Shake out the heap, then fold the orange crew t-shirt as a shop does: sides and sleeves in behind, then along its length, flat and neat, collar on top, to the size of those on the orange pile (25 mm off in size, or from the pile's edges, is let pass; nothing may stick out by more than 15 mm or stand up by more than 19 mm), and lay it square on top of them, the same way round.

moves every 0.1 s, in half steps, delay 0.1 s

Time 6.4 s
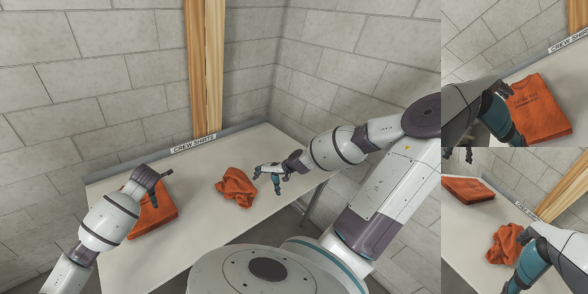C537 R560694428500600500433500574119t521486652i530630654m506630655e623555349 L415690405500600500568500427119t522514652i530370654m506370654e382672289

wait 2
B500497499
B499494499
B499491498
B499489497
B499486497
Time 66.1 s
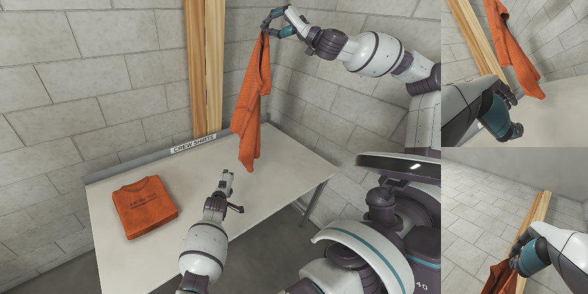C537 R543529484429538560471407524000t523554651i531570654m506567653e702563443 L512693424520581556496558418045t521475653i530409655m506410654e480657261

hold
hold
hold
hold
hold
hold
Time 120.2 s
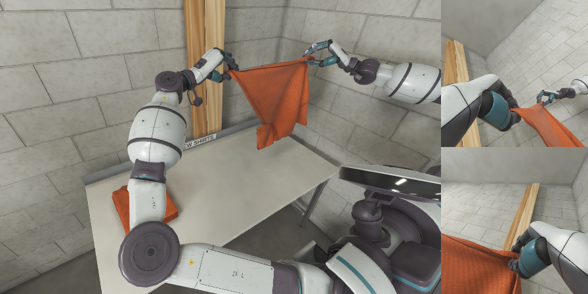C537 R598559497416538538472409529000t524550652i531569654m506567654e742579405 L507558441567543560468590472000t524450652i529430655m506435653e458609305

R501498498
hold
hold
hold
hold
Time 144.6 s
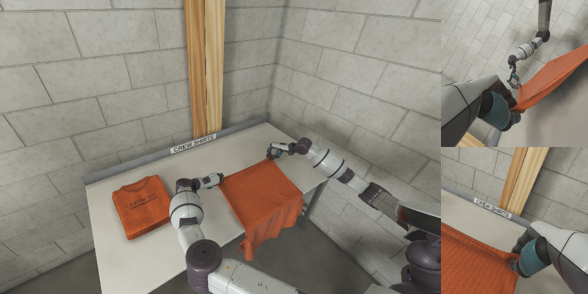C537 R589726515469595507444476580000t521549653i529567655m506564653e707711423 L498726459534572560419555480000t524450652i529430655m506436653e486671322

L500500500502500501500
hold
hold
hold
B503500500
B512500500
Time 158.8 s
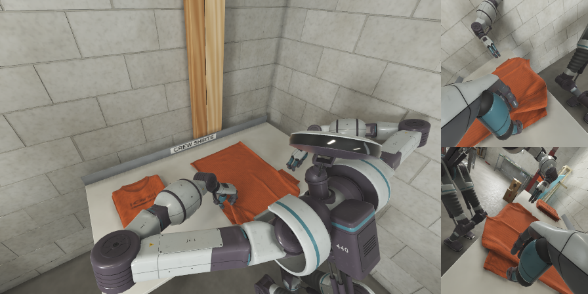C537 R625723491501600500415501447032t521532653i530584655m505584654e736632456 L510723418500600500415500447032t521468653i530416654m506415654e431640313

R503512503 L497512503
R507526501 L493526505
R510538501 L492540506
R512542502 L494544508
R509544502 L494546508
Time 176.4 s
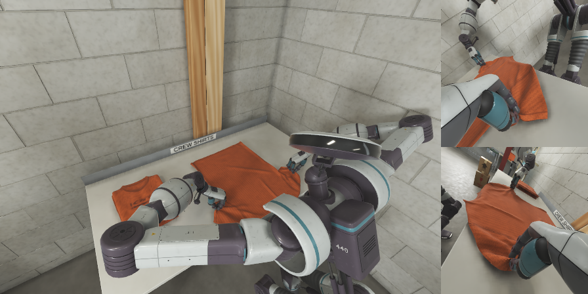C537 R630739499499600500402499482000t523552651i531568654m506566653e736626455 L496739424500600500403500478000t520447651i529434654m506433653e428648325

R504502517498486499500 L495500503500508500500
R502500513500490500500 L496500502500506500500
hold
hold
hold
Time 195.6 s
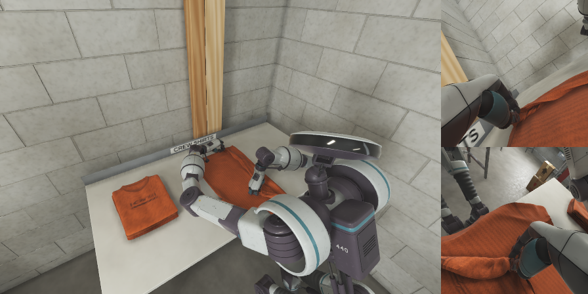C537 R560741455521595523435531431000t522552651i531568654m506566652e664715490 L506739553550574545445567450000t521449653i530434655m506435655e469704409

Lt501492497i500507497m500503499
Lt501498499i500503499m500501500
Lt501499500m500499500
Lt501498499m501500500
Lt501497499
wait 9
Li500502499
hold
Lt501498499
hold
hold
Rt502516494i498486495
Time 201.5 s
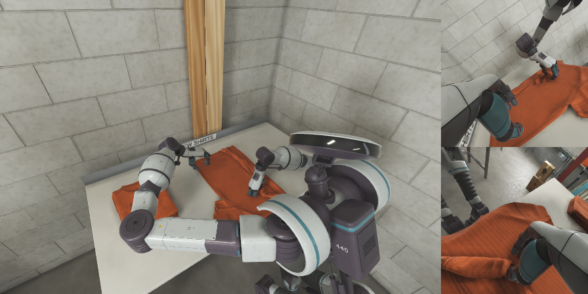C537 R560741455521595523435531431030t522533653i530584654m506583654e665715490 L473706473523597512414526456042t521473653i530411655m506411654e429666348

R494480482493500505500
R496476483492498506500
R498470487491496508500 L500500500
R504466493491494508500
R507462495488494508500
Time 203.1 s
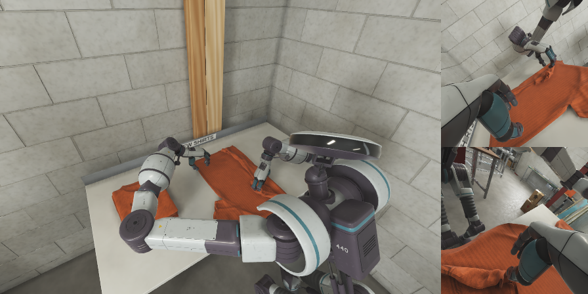C537 R561723451505600507439508422030t522533653i530584654m506583654e671711490 L473706473523597512414526456042t521473653i530411655m506411654e429666348

R525504532499498502500t500503499
R538508548496494502500t500509498i500496499m500498499
R544512553495492503500t500503500i500498500m500498500
R543518555495492503500t500502501i500497501m500496501
R538522551495494503500t500501501i500498501m500496501
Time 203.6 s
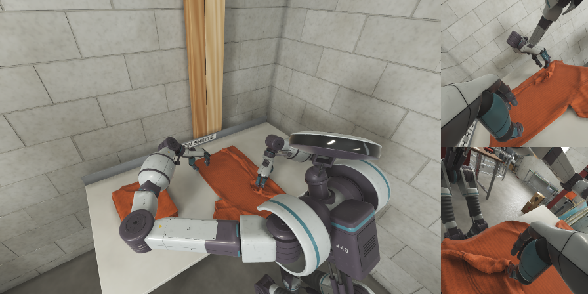C537 R568725459503600504441505419021t522539652i530581654m506581654e681708488 L473706473523597512414526456042t521473653i530411655m506411654e430666348

R529528537495494503500t500503500i500495500m500495500
R521532525496494502500t500503499i500497499m500498499
R511542515t500507498i500495499m500497499
R507550511t500499500i500501500m499500500
R505550507500500500500t500502500i500498500m500499500
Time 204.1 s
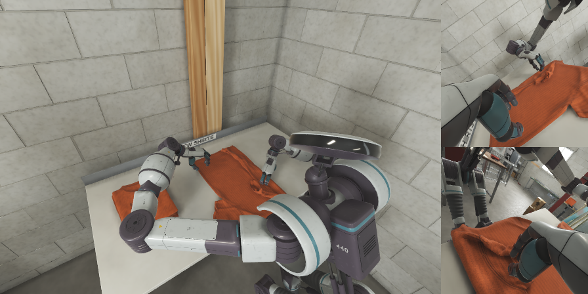C537 R575732467500600500445500416013t522542652i530575654m506576654e692707483 L473706473523597512414526456042t521473653i530411655m506411654e429666348

R505544504t500505499i500496499m500498499
R501528498t501509498i500494498m500497499
R497514495t500497501i500502501m500501501
R490504484i500503502m500501501
R485502474
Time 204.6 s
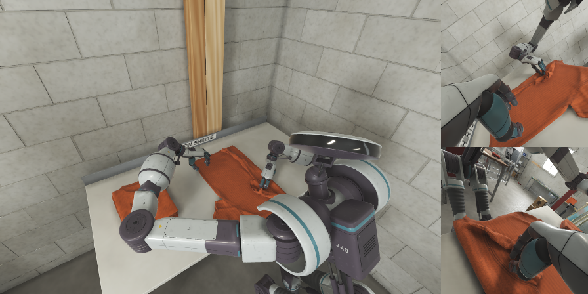C537 R575742468500600500445500416004t522548652i530572653m506573654e693710480 L473706473523597512414526456042t521473653i530411655m506411654e430666348

R482502466
R481502460
R480500459
R478500458
R478500461
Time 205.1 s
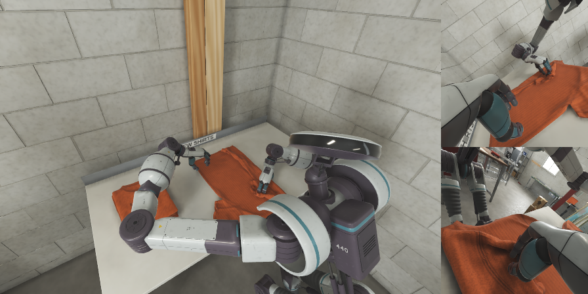C537 R571742459500600500445500416012t522542653i530574655m506574654e689714481 L473706473523597512414526456042t521473653i530411655m506411654e430666348

R481500463
R483500465
R482500466
R483500465
R481500463
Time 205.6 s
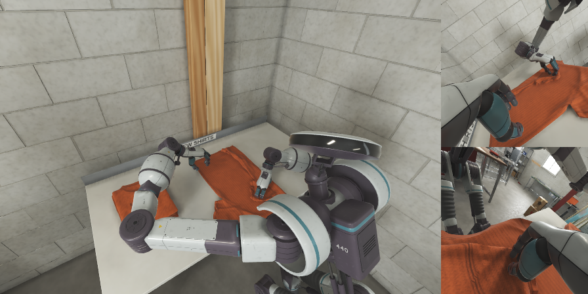C537 R565742450500600500445500416012t522542653i530574655m506574654e682718481 L473706473523597512414526456042t521473653i530411655m506411654e430666348

R482502466
R482500469
R485500471
R486496473
R488486477
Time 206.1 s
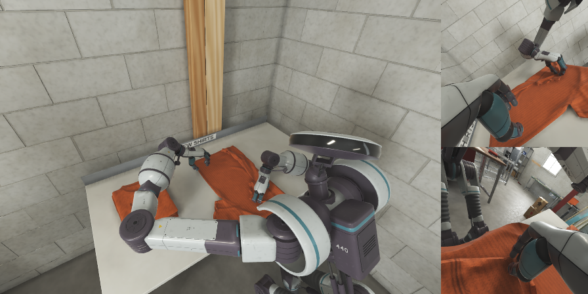C537 R561742441501600500445500416012t522541653i530574655m506574654e675723481 L473706473523597512414526456042t521473653i530411655m506411654e430666348

R490472478
R491460482
R492456485
R495460490
R495470493
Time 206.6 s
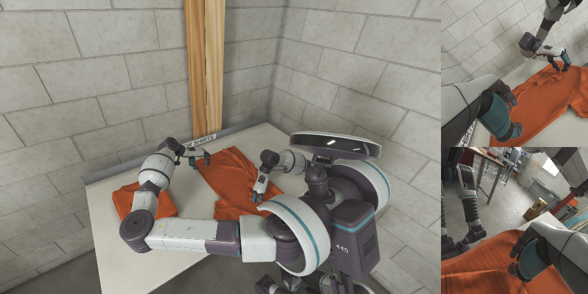C537 R558735436500600500445500416012t522541653i530574655m506574654e668723483 L473706473523597512414526456042t521473653i530411655m506411654e430666348

R498482496
hold
hold
hold
hold
hold
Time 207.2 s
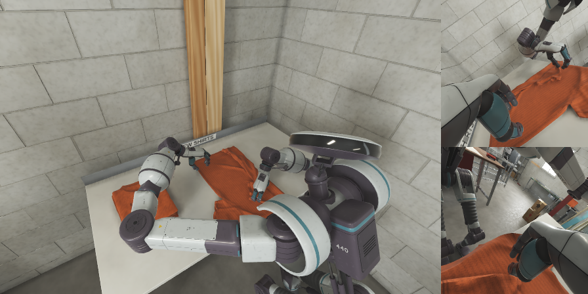C537 R557731435500600500445500416012t522541653i530574655m506574654e666722485 L473706473523597512414526456042t521473653i530411655m506411654e430666348

R497502500
hold
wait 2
R499488517499504502500 L507502482499502502500
R497474537499506502500 L514504462497504503500
R495462556497508503500 L519508443499506504500
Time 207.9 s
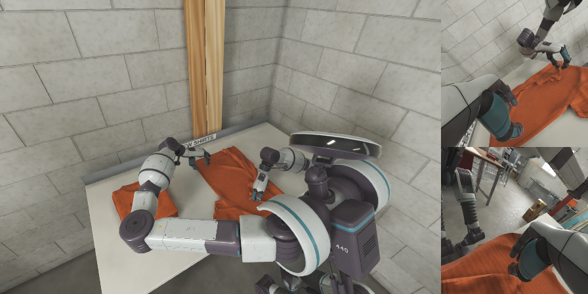C537 R557730436500600500445500417012t522541653i530574655m506574654e666722485 L474706472523597511414526457042t521473653i530411655m506411654e429666348

R493458567497510503500 L523510430499508504500
R489454577496512502500 L526512423498508506500
R488454585496514502500 L528512421496508505500e499486439
R487458586497514503500 L526514423496510505500
R486462588499514502500 L525514427496510505500
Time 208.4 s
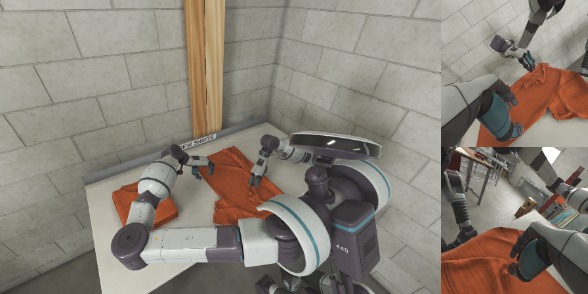C537 R555719454497600497437496423012t522541653i530574655m506574654e669714489 L479709454519598509410521462042t521473653i530411655m506411654e429665333

R484468586499514502500 L526514433496510505500
R482474587497514503500 L522514440496510505500
R482484587497514503500 L520514449496510505500
R480492588499514502500e494482510 L519516456496510505500
R476498590500512500500 L520516462496510505500
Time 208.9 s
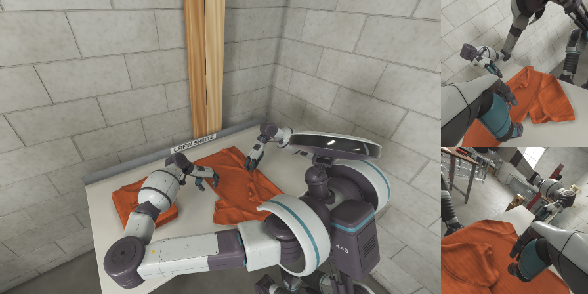C537 R551711477494600494428492431012t522541653i530574655m506574654e668710492 L485712437514599505406515469042t521473653i530411655m506411654e429663321

R474502593503512500500 L517518465497510503500
R470508598504512498500 L516520466499510502500
R467510603504512498500 L516520469500510503500
R463514605503512497500 L517520470499510504500
R462518610504512498500 L516522469499510504500
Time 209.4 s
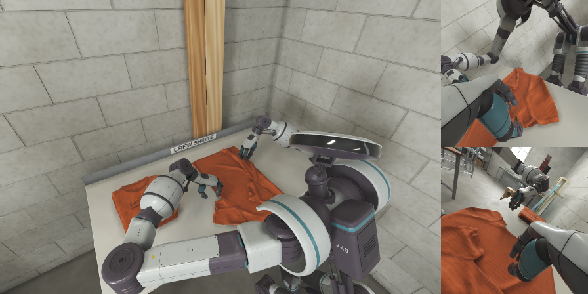C537 R545712502495600495421493439012t522541653i530574655m506574654e662706496 L489717427511599503403512478042t521473653i530411655m506411654e430663316

R461522608504512498500 L515522470499508502500
R462522607505512497500 L513522472499508502500
R462524604505510497500 L514520475499510502500
R463526602504510498500e446476514 L514520478500510503500
R463530597504512498500 L512520479499510504500
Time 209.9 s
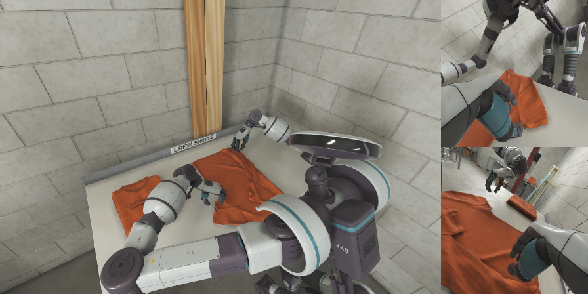C537 R536717531497600496415495448012t522541653i530574655m506574654e648703500 L493722419509600502401509486042t521473653i530411655m506411654e431664313

R465530591505512497500 L511518481499510504500
R467530579505512497500 L509514484499510502500
R470530569505512497500 L506512487499510502500
R473532556506512500500 L506510490500510503500
R478534547506510500500 L505508494499508504500
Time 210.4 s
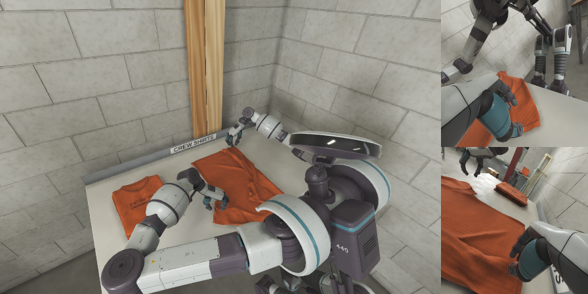C537 R528725553499600497410498457012t522541653i530574655m506574654e633697502 L495727414506600501400506495042t521473653i530411655m506411654e431665312

R484536534504508498500 L504504495499506502500
R483538523504506498500 L501502498499504502500
R487546512503504500500
R489550509 L500500500500502500500
R489546507
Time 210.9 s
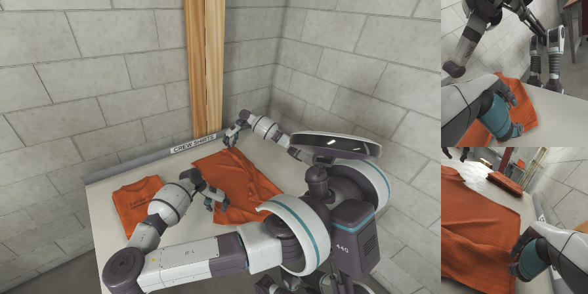C537 R524735562500600499407500463012t522541653i530574655m506574654e626697502 L496728413504600500400504500042t521473653i530411655m506411654e431666314

R489534504
R486520501
R484508497
R474502491
R469502487e482494500
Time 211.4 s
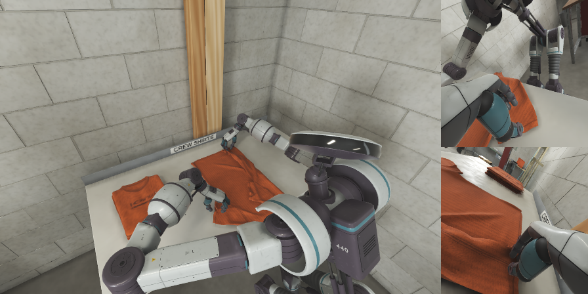C537 R521743563500600500407500463012t522541653i530574655m506574654e622699500 L496728413504600500400504500042t521473653i530411655m506411654e431666314

R463502485
R462500483
R460500479
R460500479
R466498482
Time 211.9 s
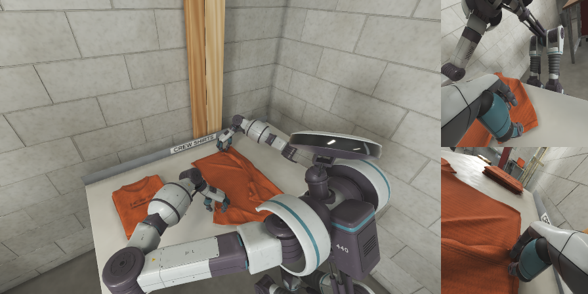C537 R511743559500600500407500463012t522541653i530574655m506574654e616699500 L496728413504600500400504500042t521473653i530411655m506411654e431666314

R467496483
R469490484
R470484483
R471476481
R473472480
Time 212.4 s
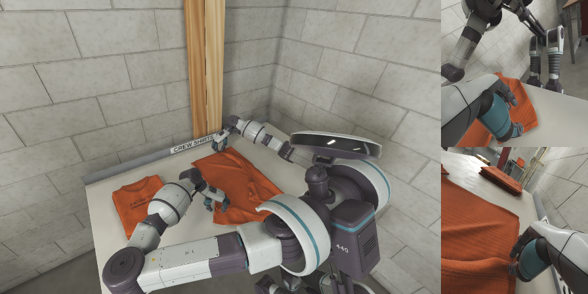C537 R503741555500600500407500463012t522541653i530574655m506574654e610698499 L496728413504600500400504500042t521473653i530411655m506411654e431666314

R474464478
R475460476
R477456475
R479458475
R484464479e498486506
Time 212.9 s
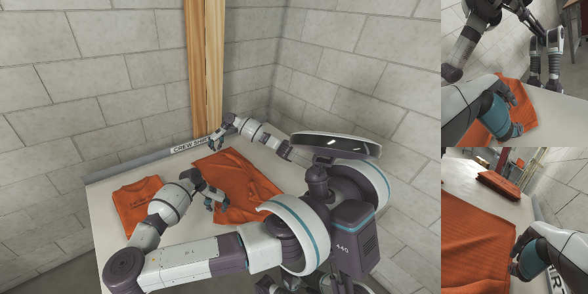C537 R496732549500600500407500463012t522541653i530574655m506574654e607695499 L496728413504600500400504500042t521473653i530411655m506411654e431666314

R487472484 Le499492502
R494484492
hold
hold
hold
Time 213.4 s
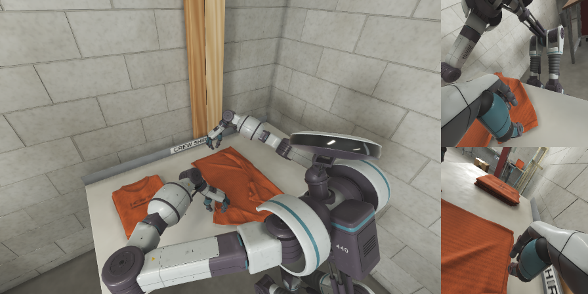C537 R493726545500600500407500463012t522541653i530574655m506574654e606693500 L496728413504600500400504500042t521473653i530411655m506411654e430665314

R486500488500502500500t500499500i500501500m500501500 L504500498500498500500
R474500475500506500500 L507500495
R459500462500508503500t500496500i500504500m500504500 L508502494500496500500
R453502457500510503500t500499500i500501500m500501500 L511506493500494500500
R449504454500512503500t500496500i500504500m500504500 L511510493500494500500
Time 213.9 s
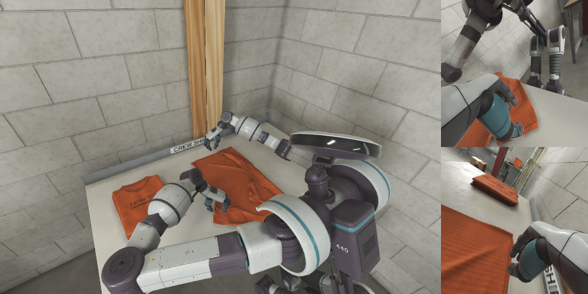C537 R488726541500600500406500466016t522540653i530576655m506576654e605694499 L497728413504600500400504499042t521473653i530411655m506411654e431665313

R449506454499514502500t500499500i500501500m500501500 L511512493500494500500
R450508457497514503500t500496500i500505500m500505500 L512514492500494500500
R453508460499512504500t500499500i500501500m500501500 L512516492500492500500
R460510464499512504500t500496500i500504500m500504500 L510518495500492500500
R463510466500512503500t500499500i500501500m500501500e491510492 L508518494500494500500
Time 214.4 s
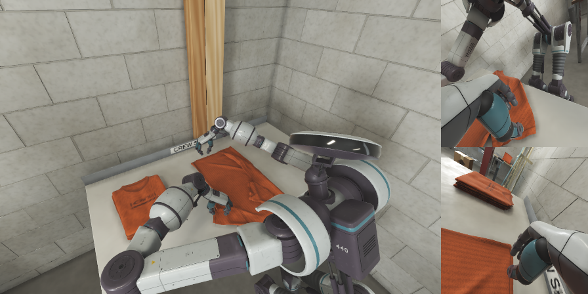C537 R475728530498600499403498477024t521536653i530580655m506581654e599698495 L500732411504600500400504493042t521473653i530411655m506411654e431665311

R468514473500512503500t500496500i500504500m500504500 L508520494501494498500
R471520475500510503500t500493500i500506500m500506500 L508522494
R476530479 L508524496500498500500
R480542483 L506526500
R488542490 L503524500
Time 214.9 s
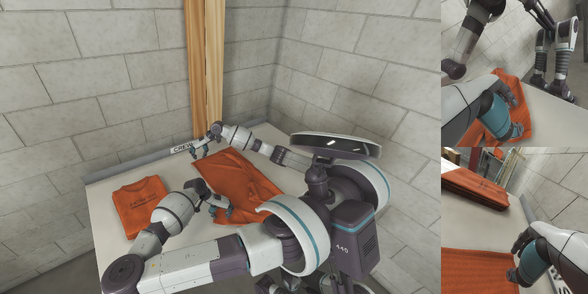C537 R466732523496600499401496486038t521529653i530587655m506587654e596702492 L502737409504600500401504488042t521473653i530411655m506411654e432667309

R492534494 L501520498
R497518497
hold
hold
hold
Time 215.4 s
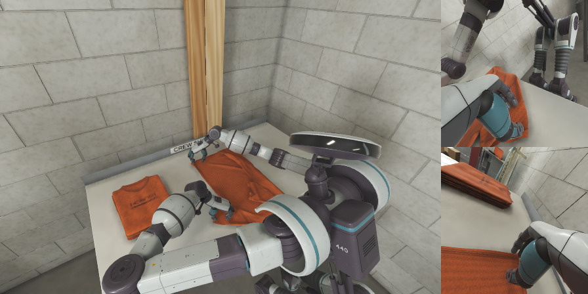C537 R464739522496600499401496486040t521528653i530588655m506588654e595705490 L502741409504600500401504488042t521473653i530411655m506411654e432668309

R500504500 L500504500
R500508500 L500506500
R501512498 L500508500
R501514498 L500510500
R503516500 L500512500
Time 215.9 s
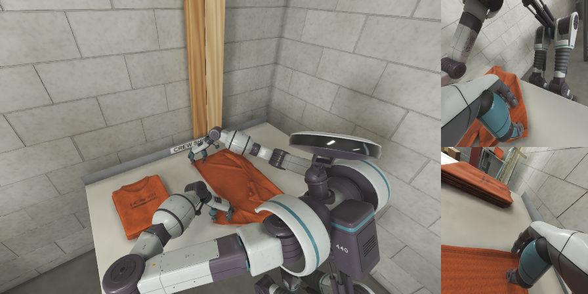C537 R464741521496600499401496486040t521528653i530588655m506588654e595706490 L502742409504600500401504488042t521473653i530411655m506411654e432668309

R503516500 L500512500
R503516500 L500510500
R501514498 L500508500
R500512500 L500508500
R500508500 L500510500t501500500
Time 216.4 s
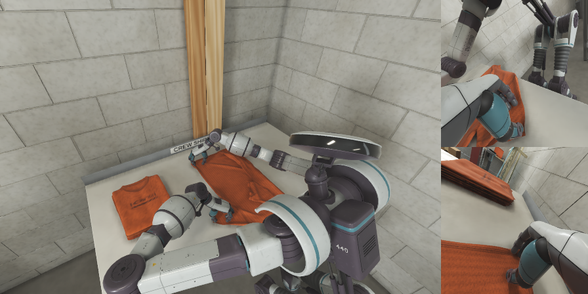C537 R465745521496600499401496486039t521528653i530588655m506588654e596708489 L502744409504600500401504488042t521473653i530411655m506411654e432669310

R500508500
hold
Lt501500501
Rt501499500
Rt501501500i500499499m500499500 Lt501499501i500502500m500502500
R502508501t501504500i500496499 L502510501t501499500i500501500m500501500
R504508501t501508499i500494499m500498499 L504510501t501492498i500505499m500503499
R504508501t502513498i500491499m500496499 L506510502t502483497i500510498m500505499
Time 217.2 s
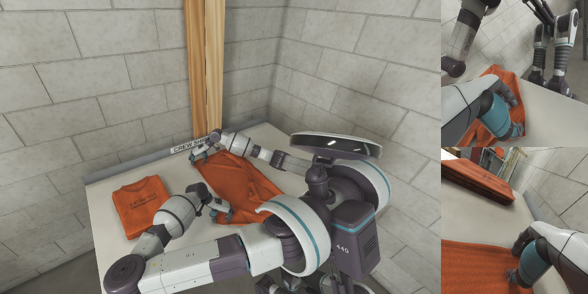C537 R465745521496600500401496486037t521529653i530586654m506587654e596708489 L503744409503600500401503488041t521473653i530412655m506412654e432669310

R504508501t502518495i500489497m500494498 L506510502t503476495i500515497m500507498
R504506501t502518495i500489497m500493498 L504508501t502480495i500512497m500507498
R506504502t501513497i500491498m500494499 L506504500t501487497i500510498m500507499
Ri500494499m500495500 L506502500m500506500
R504500501t500506499i500495499m500496500 L504502501t501494499i500506499m500505500
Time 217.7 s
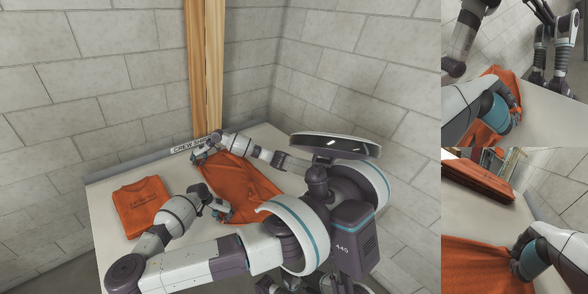C537 R467746521496600499401496486004t523551648i530571651m506579652e597709489 L504745409504600500401504488004t523449648i530427651m506421652e432670311

R504500501i500494499m500496500 L504502501i500506499m500504500
R506500502m500496500 L506502502i500506499m500503500
R504500501t500505499i499493499 L506504502i499507499m500503500
R506502500t501507498i499493498m500497500 L506504502t500492498i499508498m500503500
R506502500i500492498m500497500 L507504501m500503500
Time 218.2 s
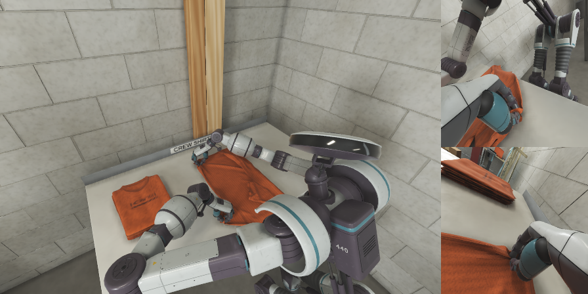C537 R468746522496600499401496486000t522552649i530570652m506573652e599709490 L505745409504600500401504488000t523449649i530429653m506428652e432670311

R506502502t502510497i500491497m500496499 L507504501t501488496i500509497m500503499
R506500502i500490496 L506504502t501487496i500511497m500504499
R506502502t502511496i499489496m500497499 L506504502t501487495i500512496
R504502501t502512496i499488496 Lt501486495
R504502501m500498500 L504506501t501485494i500513495m501503499
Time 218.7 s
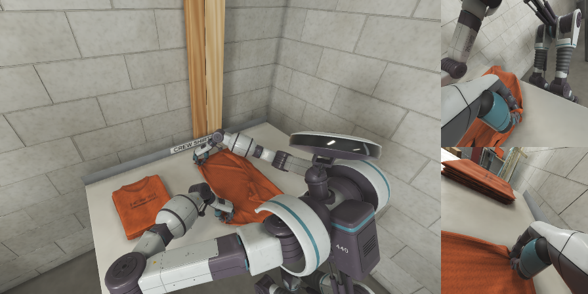C537 R469746522496600499401496486000t522554649i530569653m506568651e600710490 L507745410504600500401504488000t523449650i530430653m506431652e432670312

Rt503511496i500487495m500498500
Ri500488496m500497500 Lm500503499
Rt503510496
Rt503511496
Ri500487495m501497499 Lt501484494
Rt504512495
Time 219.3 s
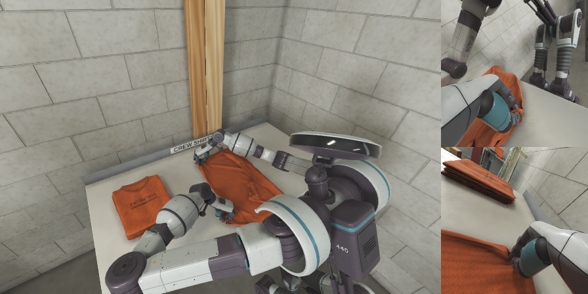C537 R470746522496600499401496486000t520557649i530567654m506565652e601710490 L508745410504600500401504488000t523449650i530430653m506432652e432671312

Ri499486494
Rt504513495 Lm500503499
Li499514495
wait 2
Lm501503499
hold
Lt501483494
R499498502 L500500500
R502494501 L502496501
R502490501 L503488500i499515494
R502486501 L504480501t501483493m500504498e497486500
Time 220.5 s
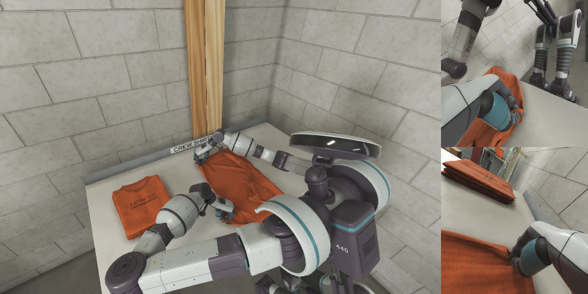C537 R470745522496600499401496486000t520557649i529567654m507565652e601710490 L508744410504600500401504488000t523448651i530429654m506433652e432671312

R503482500 L504476501
R503482500 L505476504
R503484503 L505478504
R503484505500498500500 L506478505500498500500
R506484505 L509478505
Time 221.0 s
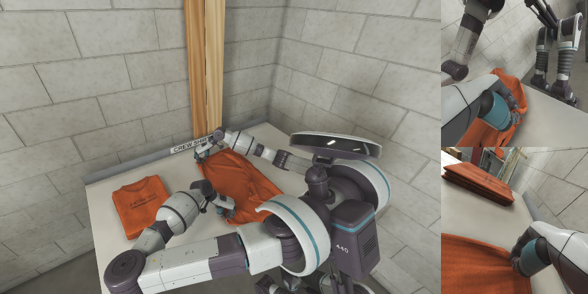C537 R471741522496600500401496486000t520557649i529567654m507565652e601708491 L509739410504600500401504488000t523448651i530429654m506433652e431668313

R508486506500498500500 L509478505
R508486506500498500500 L509478505
R508488506500496500500 L509482505500498500500
R506492505m500497499 L508486506
R506494505 L506490505
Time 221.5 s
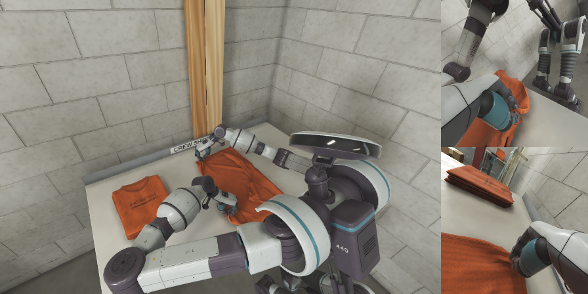C537 R473737524496600500401496484000t520557649i529567654m506565652e602706492 L511733412504600500401504487000t523448651i530429654m506433652e431667314

Rt501492504i501499501m499501502 L503494503
Rt501494504i501497501m499499502
Rt501496503i500496500m500498501
Rt501501500i499496499m500499500
Rt502512496i499490496m501496498
